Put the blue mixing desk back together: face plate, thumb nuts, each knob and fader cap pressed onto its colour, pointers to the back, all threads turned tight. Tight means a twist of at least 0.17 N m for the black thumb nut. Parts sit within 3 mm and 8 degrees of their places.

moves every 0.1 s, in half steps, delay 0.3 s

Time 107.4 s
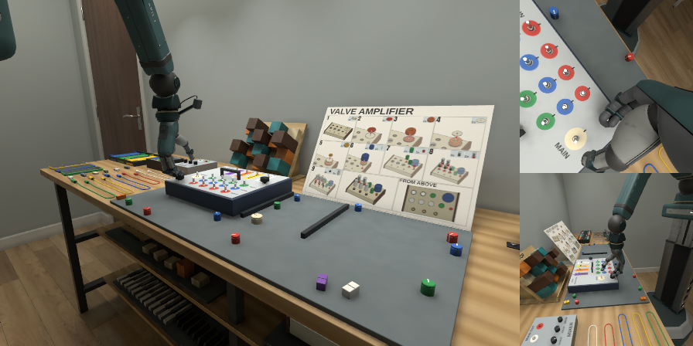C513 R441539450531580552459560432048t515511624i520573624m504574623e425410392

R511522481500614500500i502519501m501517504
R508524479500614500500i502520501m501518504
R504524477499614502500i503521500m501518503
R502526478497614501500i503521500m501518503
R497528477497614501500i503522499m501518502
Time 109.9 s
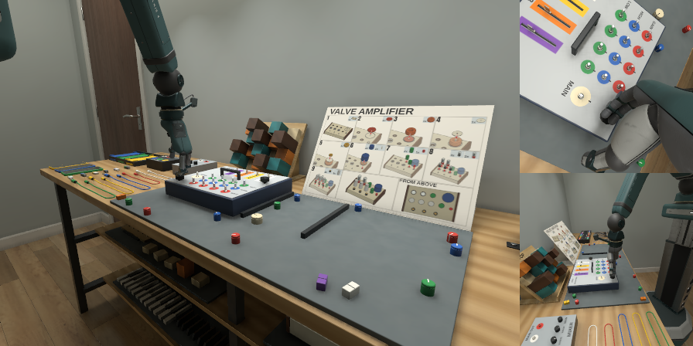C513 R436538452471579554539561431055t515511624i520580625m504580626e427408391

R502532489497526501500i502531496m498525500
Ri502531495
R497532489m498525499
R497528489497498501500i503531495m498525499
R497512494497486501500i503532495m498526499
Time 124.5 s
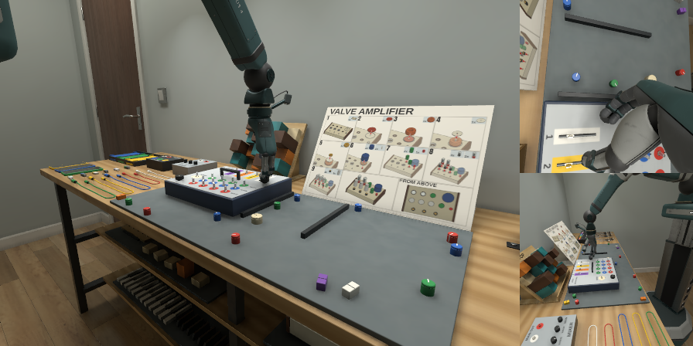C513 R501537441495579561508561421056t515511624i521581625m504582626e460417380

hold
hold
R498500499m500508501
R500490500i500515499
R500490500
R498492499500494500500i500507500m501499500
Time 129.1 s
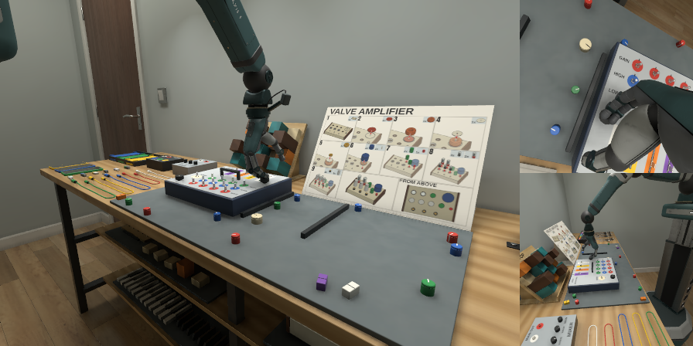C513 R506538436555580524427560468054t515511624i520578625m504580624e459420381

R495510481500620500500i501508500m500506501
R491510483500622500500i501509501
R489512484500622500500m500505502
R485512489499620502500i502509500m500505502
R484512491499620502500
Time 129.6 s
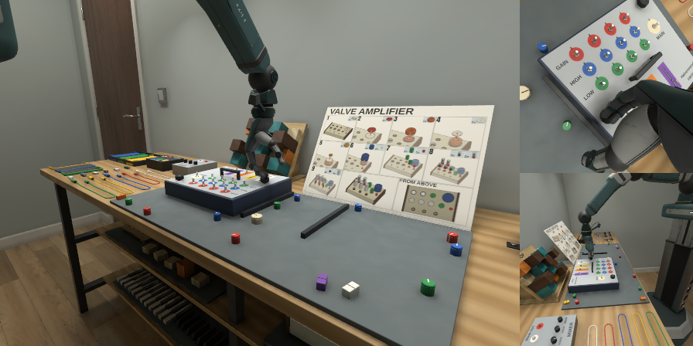C513 R505537430547580462438560550056t515511624i521581625m504582624e460424382

R482514494499622502500
R482514499499620502500i501509500
R483514502499620502500
R485512505498620503500
R489514507498620503500i501509500
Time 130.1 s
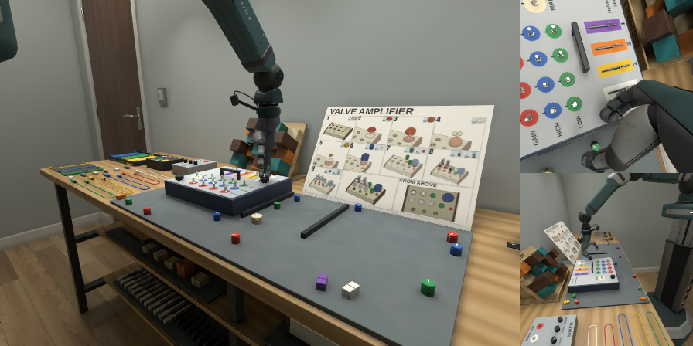C513 R499537429487581442519559578056t515511624i521582625m505583625e462424380

R490514508498620503500i501510500m499504501
R494512510498618503500
R497514512497618505500i500510500m498505501
R500514512497618505500
R503514511498616503500i500511500
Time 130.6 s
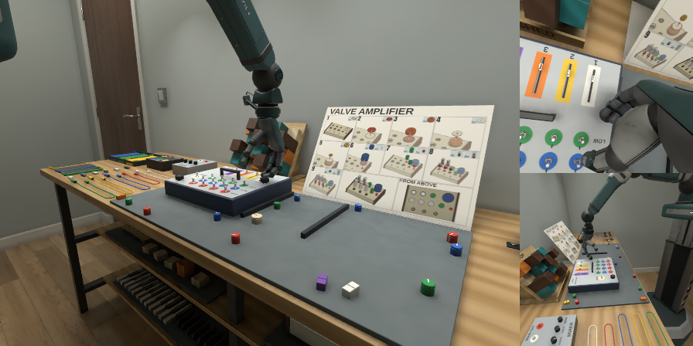C513 R494537434441581493580559512056t515511624i522582625m505582625e462419379

R507514509498616503500i500511500
R509514505498616503500
R510514503498616503500i500512500
R512514500498616503500m498506501
R511514497498616503500
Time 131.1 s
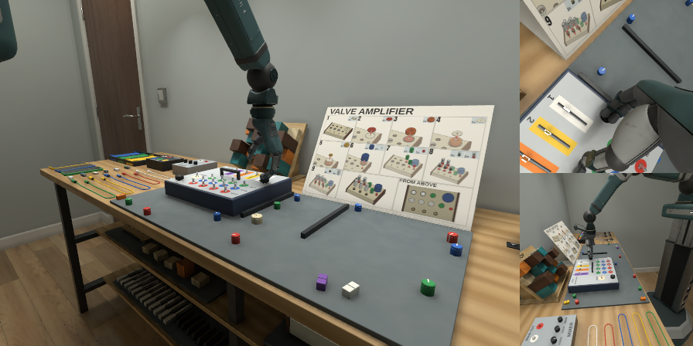C513 R497537440460580545555560442056t515511624i521581625m504582625e461418379

R510514494499610502500i500513499m499507501
R505514496499570502500
Ri500514499
hold
hold
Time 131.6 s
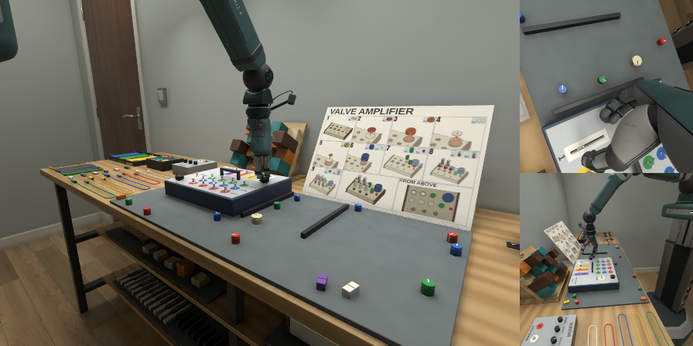C513 R503537441516579559480561423056t515511624i521581626m503582625e459418380

R498500499i500514499
R500490500m500507501
R500490500500502500500i500512499m500505500
R500494500500494500500i500506499m501497499
R495496501500454500500i500501500m501495499
R489498503500410500500i500498500m501495499
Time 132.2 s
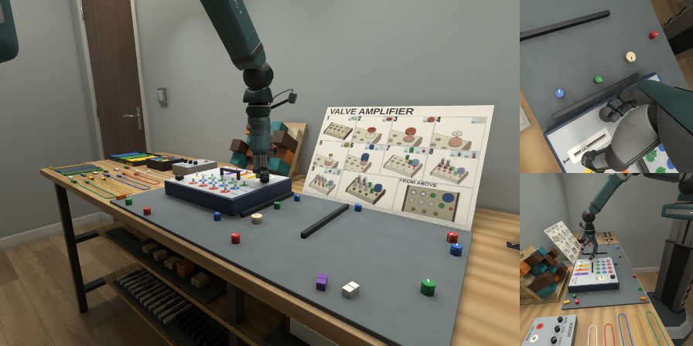C513 R503536441518580557476560424064t515511624i521591625m503588626e459417380

R484500500500390500500i500491501m500497500
R483502497500386500500i500490501
R484502495500386500500
R486500492500386500500i500496500
R488500488500386500500i500498500
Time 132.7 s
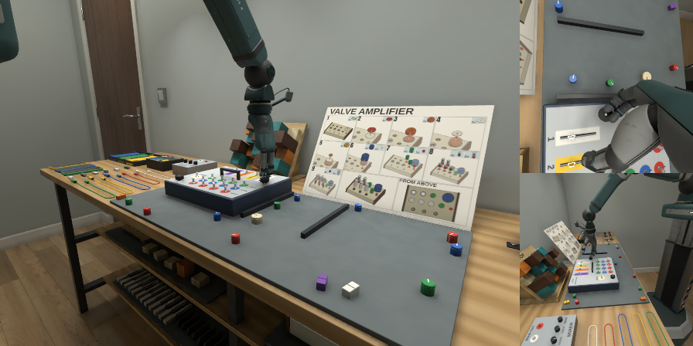C513 R500535441485580558519560422062t515510624i521592625m504584625e460416379

R490500485500386500500
R495500485500386500500
R498502483500384500500
R501502482500382500500
R505500484500382500500
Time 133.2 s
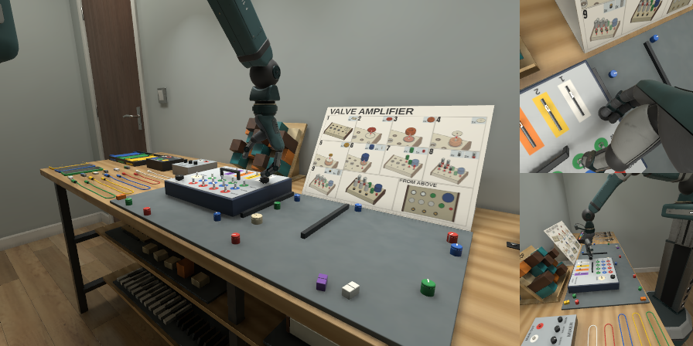C513 R495535437442580515577560479058t515511624i521583625m504583626e461418379

R508500486500384500500
R510502487500382500500
R512500491500382500500
R516500493500382500500
R518500497500380500500
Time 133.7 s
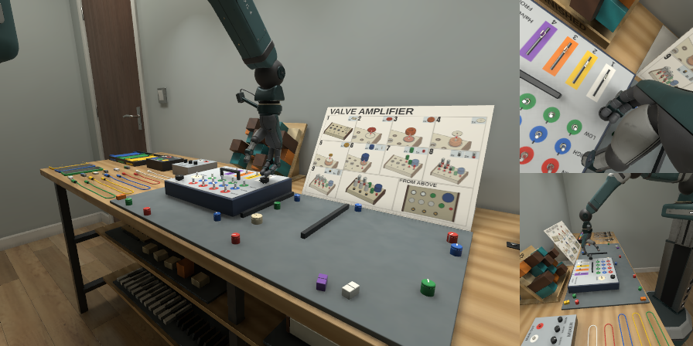C513 R496536430459580456554560559057t515511624i521583625m504583626e462421379

R516500500500380500500
R516500505500380500500
R515502506500382500500
R512502512500382500500
R511500513500380500500
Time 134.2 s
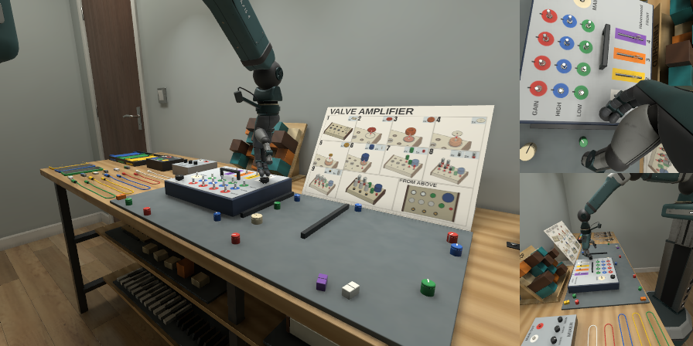C513 R503536428522580444471560574057t515511624i521583625m504583626e461423381

R507500516500380500500
R504500516500382500500
R500500516500384500500
R497500517500392500500
R497500510500432500500
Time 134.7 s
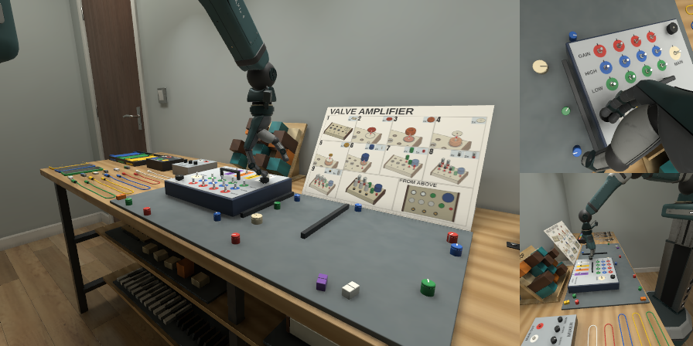C513 R507536434560580495421560507057t515511624i521583625m504583626e459421381

R498500503500474500500
hold
hold
R499508497
R498518496
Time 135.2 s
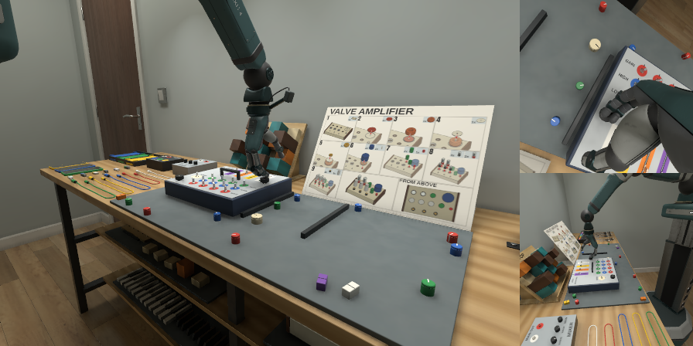C513 R506536438548580537437560451057t515511624i521583625m504583626e459419381

R499516497
R501512498500508500500
R503512495500550500500i500503500
R504510489500592500500i500505500m500503500
R505510484500614500500m500504501
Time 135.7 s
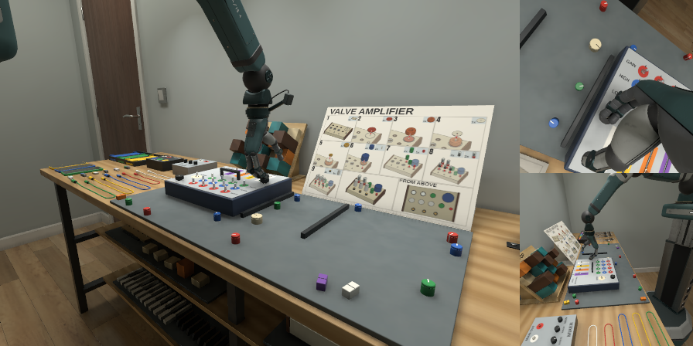C513 R506538438548580536437560452055t515511624i521580625m504581625e459420381

R501510482500618500500i501507500m500505501
R498510483501620498500i501508500
R495510481500622500500m501505502
R491510483500620500500i501508501m501505502
R488512486500620500500i501508501m501505502
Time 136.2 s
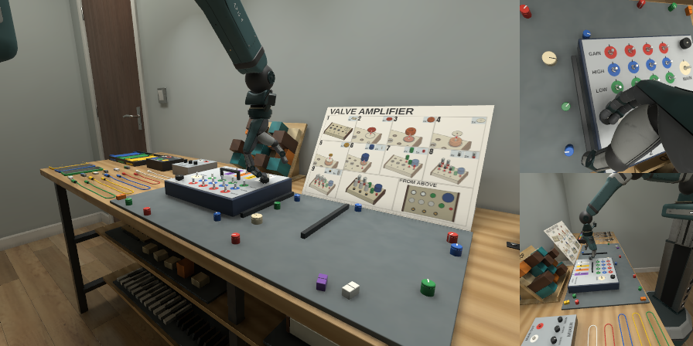C513 R506538433558580486422560518054t515511624i521580625m504581624e459424382

R485512489500622500500
R484512491499622502500i501509500m500505501
R482514494499620502500
R483514497499620502500
R486514501498620503500i500509500
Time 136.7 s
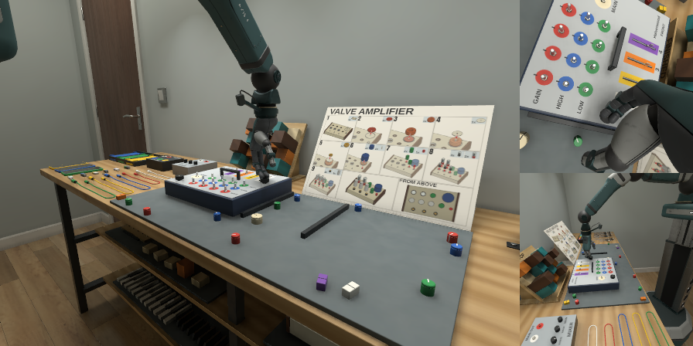C513 R502537429520580444475560576056t515511624i521581626m505583625e461425381

R486514504498620503500m499504501
R489514507498620503500i500509500
R490514508498620503500i500510499
R494514510498620503500
R497514510497618505500m498504501
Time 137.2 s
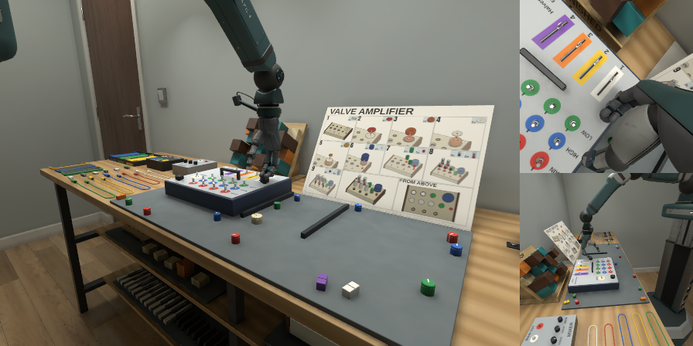C513 R496537431459581458557559558057t515511624i522582626m505583625e462422379

R501514510497618505500m498504501
R504514509498618503500i499510500
R505512507498616503500m498505501
R506512506498616503500
R510514503498618503500
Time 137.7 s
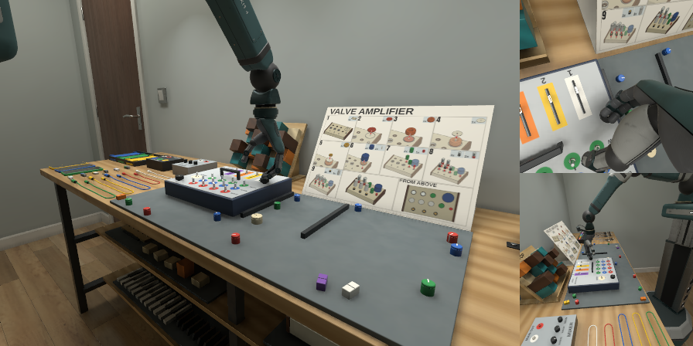C513 R495538437443580518577560478056t515511624i522582625m505582625e462419379

R512514500498618503500i499511500m499505501
R511514497498616503500
R510514494498608503500m499506501
R505514496499570502500i500512500
Ri500513500
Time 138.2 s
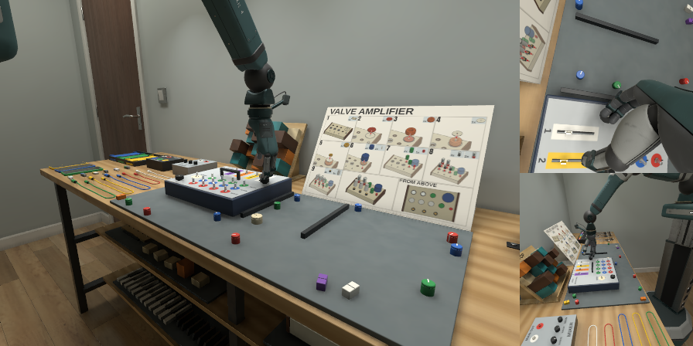C513 R501538441495579561508561421056t515511624i521581625m504582625e460418380

Rm500507501
hold
R497512498i500514499
R498502499
R499490502
R499490502i500512499
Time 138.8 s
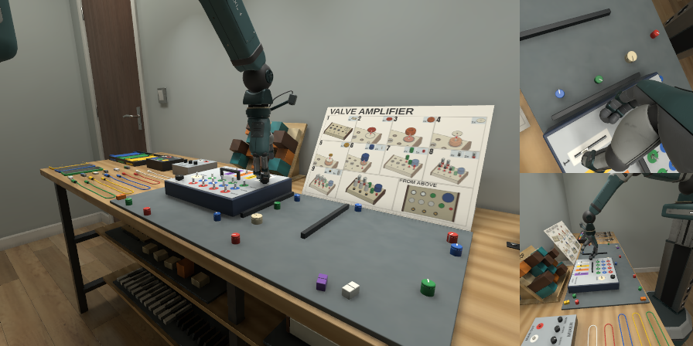C513 R503537441518580558476561424056t515511624i521581626m504582626e459418380

R498494499500494500500m500498499
R495498501500454500500i500502500m500495499
R489498503500410500500i500498500
R486500501500390500500i500495501
R483500497500386500500i500492501
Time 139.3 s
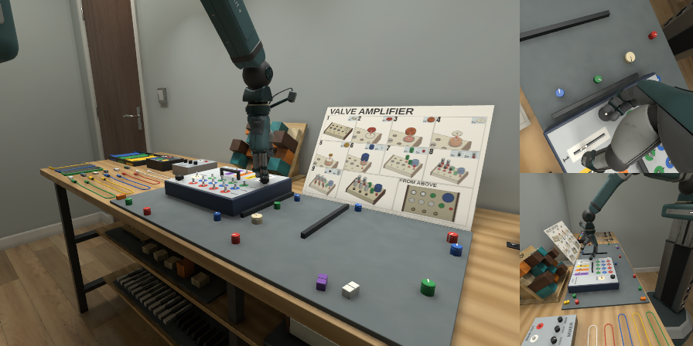C513 R503536441517580558477560424065t515511624i521594625m504588626e459417380

R485502494500386500500i500492500
R486500492500386500500i500493500
R488500488500386500500
R492500486500386500500
R495502485500386500500
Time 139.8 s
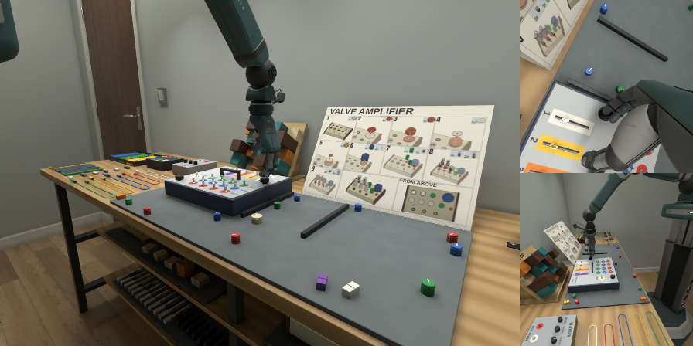C513 R497536440463580547550560437060t515510624i521587626m504584625e460416379

R497502485500384500500
R501502482500384500500
R505500484500384500500
R508500486500382500500
R510500487500382500500
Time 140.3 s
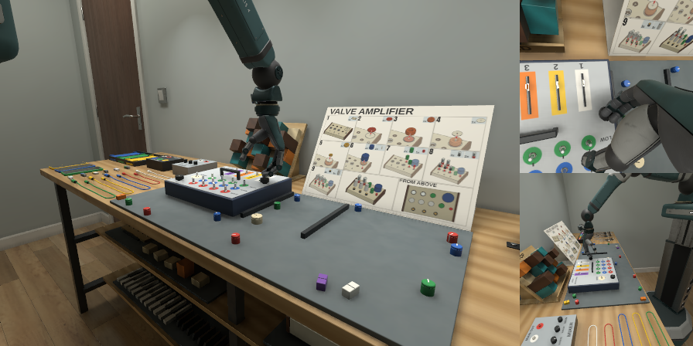C513 R494536434442580483577560522058t515510624i521583625m504584625e462420379

R513500489500382500500
R516500493500382500500
R515500497500380500500
R516502500500380500500
R516502505500380500500
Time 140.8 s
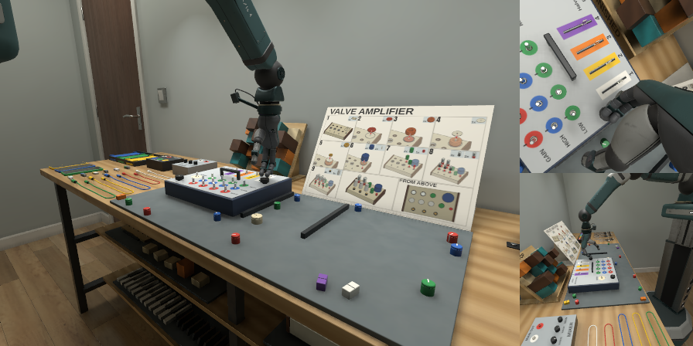C513 R499536429489580441515560578058t515510624i521583625m504584625e462423380

R517500507500380500500
R513500510500382500500
R509500512500382500500
R507500516500382500500
R503500518500382500500
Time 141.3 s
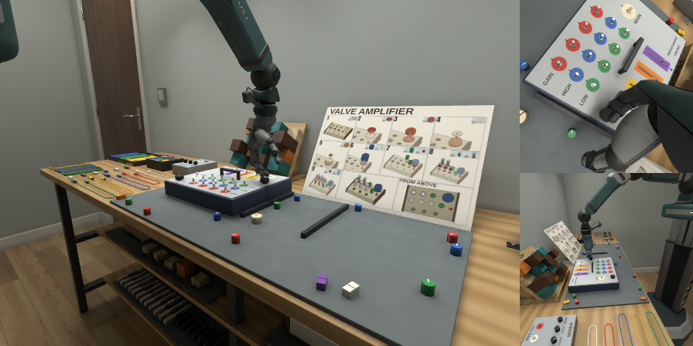C513 R506536430548580464436560548058t515510624i521583625m504584625e460423381

R500500516499382502500
R498500515500390500500
R497500510500432500500
R498500503500476500500
hold
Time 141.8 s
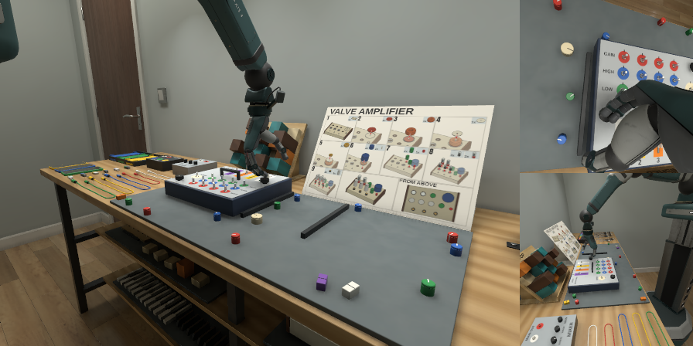C513 R507536436556580520425560473058t515510624i521583625m504584625e459420381

R500500500
R500502500
R498510499
R499516497
R499514497
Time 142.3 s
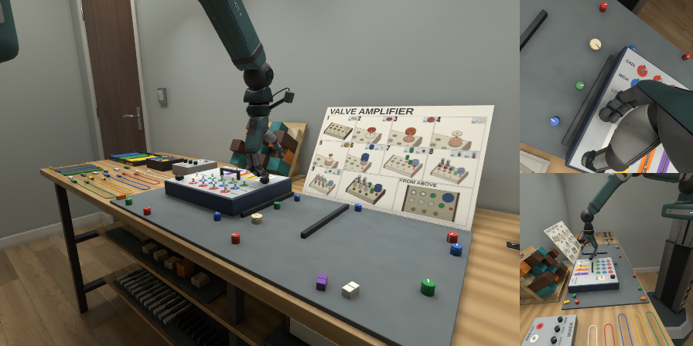C513 R506536438548580537437560451058t515510624i521583625m504584625e459419381

R499512497500508500500
R502512492500548500500i500503500
R505510487500592500500i501505500m501503501
R505510484500614500500i501506500
R501510482501618498500i501507500m501504501
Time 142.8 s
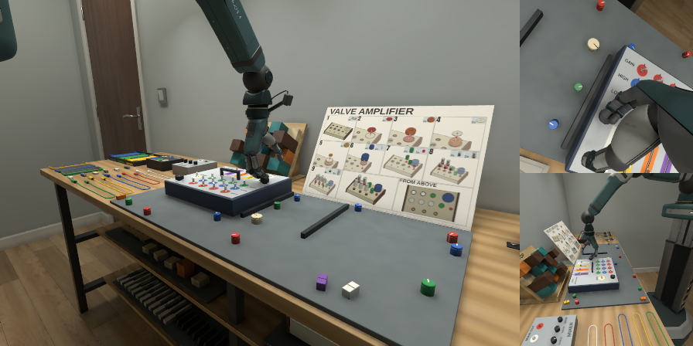C513 R506538437550580533433560456054t515510624i521579625m504581625e459420381

R498510483500620500500m501505502
R495510481500620500500i501508501
R491510483500620500500m500505502
R489512484500622500500i501508500
R487512487500622500500i501508500m500505501
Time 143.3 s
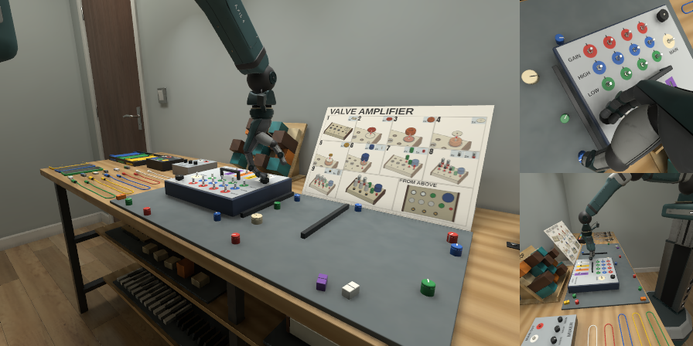C513 R506538432554580473428560535055t515511624i521580625m504581625e459424382

R484514491499620502500i501509500
R482514494499620502500
R483514497499620502500
R483514502498620503500i501509500
R485514505498620503500m499504501
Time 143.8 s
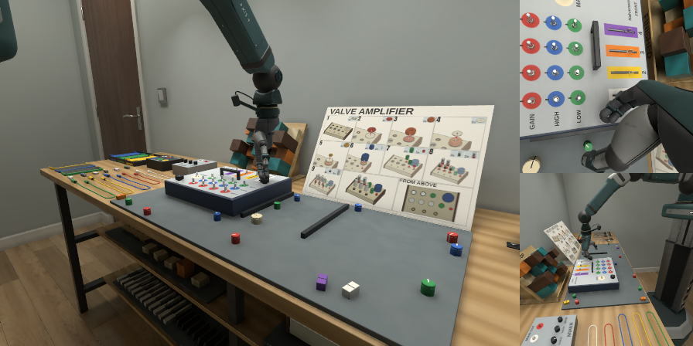C513 R499538429494581441510559580056t515511624i521581625m505583625e462424380

R489514507498620503500
R490514508498620503500i500510500
R494514510498620503500
R496514511497618505500m498504501
R498514511497618505500i500510499
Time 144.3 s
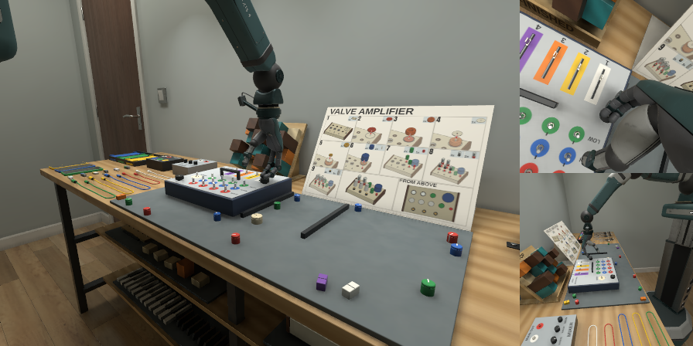C513 R495538433447581474572559537057t515511624i522582625m505583625e462421379

R502514508498616503500i500510499
R505514507498616503500
R508514507497616505500i500510500
R510514503498616503500
R511514502498616503500i499511500
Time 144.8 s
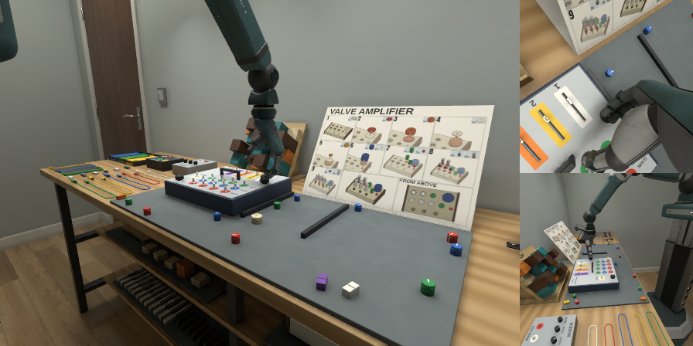C513 R496538439456580541561560448057t515511624i521582625m504582625e461418379

R511514497498618503500
R510514494499610502500
R505514496499568502500m499506501
R499514497499526502500
Ri500513500
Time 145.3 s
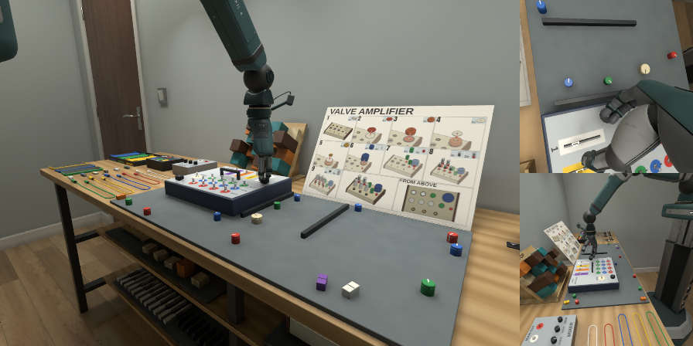C513 R503538441512579560484561422056t515511624i521582625m504582625e459418380

hold
R497512498
R497502501
R499490502
R500490500i499512499m500504500
R498494499500492500500i499507499m501498499
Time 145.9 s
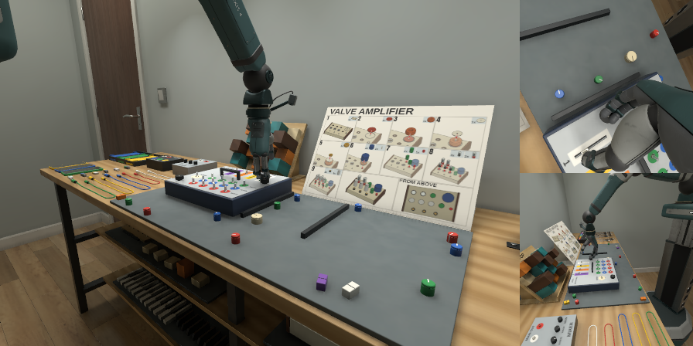C513 R503538441519580557476560424057t515511624i521582626m504583626e459418381

R493498500500452500500i500502499m501496499
R489500503500410500500i500498499m501496499
R486500501500392500500i500495500m500497500
R485500498500388500500i500492501
R484500495500386500500i500492501
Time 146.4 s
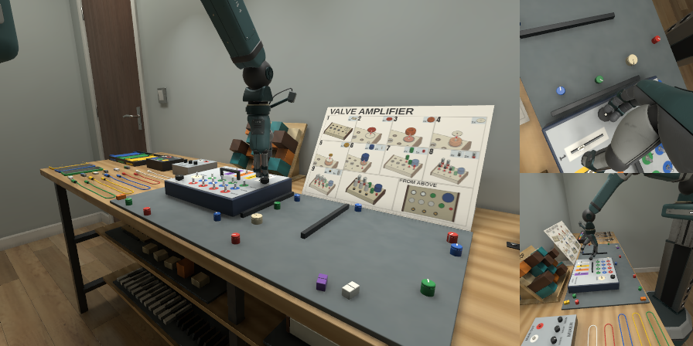C513 R502536441504580560495560420064t515511624i521594625m504585625e459417380

R486500492500386500500
R488500488500386500500
R490500485500384500500
R495500485500384500500
R497502485500384500500
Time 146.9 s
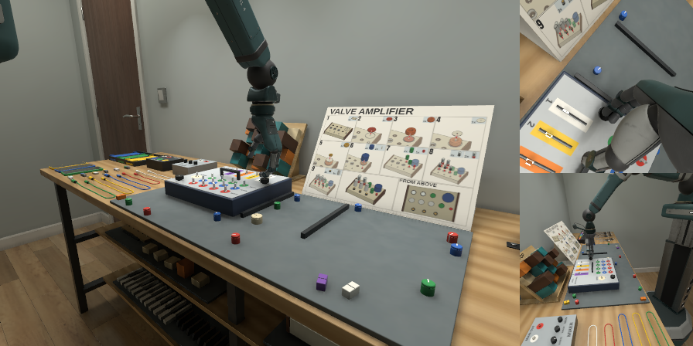C513 R496536439453580538561560449058t515510624i521584625m504583626e461417379

R501502482500384500500
R505500484500384500500
R508500486500382500500
R510502487500382500500
R513502489500382500500
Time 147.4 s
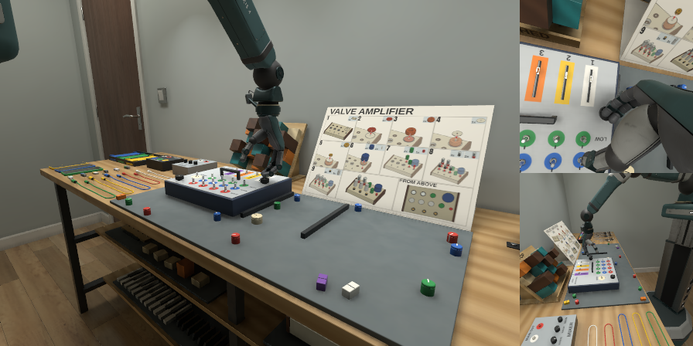C513 R494536433444580477574561530058t515510624i521584625m504583626e462420379

R516500493500382500500
R516500496500380500500
R516500500500380500500
R516500505500380500500
R516500509500380500500
